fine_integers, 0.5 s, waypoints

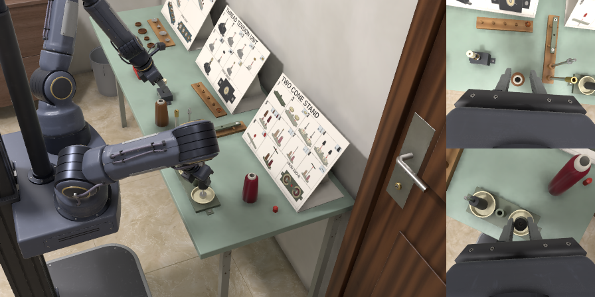R 446 -92 100, 40 21 -89, 50 -87 2, 29. L 454 339 184, 50 2 -87, 4 -100 0, 40. Base. Camera 14 -1174 1302, 31 67 -67, 92 -39 4
44638,-9246,9977,-28589,-7745,-6969,2866,45428,33882,18404,-30218,-608,-8115,3982,0,0,0

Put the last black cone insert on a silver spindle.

44604,-9322,6035,-28567,-7711,-6980,1975,45438,33801,18368,-30213,-607,-8113,3982,25,-51,1
